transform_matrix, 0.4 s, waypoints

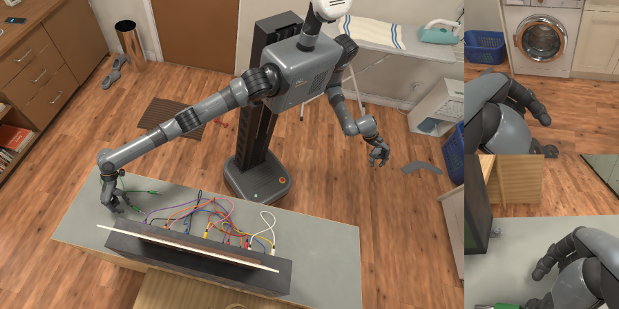R 65 -842 43, 41 29 -86, 35 -93 -15, 11, tips 17 27 123, 25 66 125, 6 44 75, -13 40 66. L 482 239 87, 48 -30 -83, -35 -93 14, 12, tips 17 -27 123, 25 -66 125, 6 -44 75, -13 -40 67. Base. Camera 594 -684 1076, -43 31 -85, 52 85 5
right matrix: 0.843 0.349 0.409 0.065 0.241 -0.925 0.293 -0.842 0.481 -0.148 -0.864 0.043; gripper: 0.011; thumb: 0.017 0.027 0.123; index: 0.025 0.066 0.125; middle: 0.006 0.044 0.075; ring: -0.013 0.040 0.066
left matrix: 0.808 -0.347 0.476 0.482 -0.219 -0.927 -0.304 0.239 0.547 0.141 -0.825 0.087; gripper: 0.012; thumb: 0.017 -0.027 0.123; index: 0.025 -0.066 0.125; middle: 0.006 -0.044 0.075; ring: -0.013 -0.040 0.067
base: 0.000 0.000 0.000

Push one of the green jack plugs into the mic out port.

right matrix: 0.828 0.396 0.398 0.070 0.283 -0.906 0.314 -0.837 0.485 -0.147 -0.862 0.044; ring: -0.013 0.040 0.067
left thumb: 0.017 -0.026 0.123; middle: 0.006 -0.044 0.074
